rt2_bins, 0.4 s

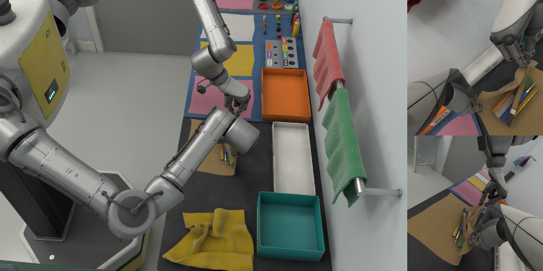R 646 -23 84, 0 2 -100, 5 100 2, 0, tips 17 43 136, 18 57 136, 7 48 68, -11 46 60. L 651 132 83, 2 -1 -100, -99 15 -2, 0, tips 16 -39 136, 18 -53 135, 7 -49 68, -12 -47 60. Base. Camera 608 -766 1036, -5 64 -77, 100 7 0

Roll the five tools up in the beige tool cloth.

0 128 128 128 128 128 128 254 128 128 128 128 128 128 128 128 128 128 128 128 128 128 128 128 128 128 255 128 128 128 128 128 128 128 128 128 128 128 128 128 128 128
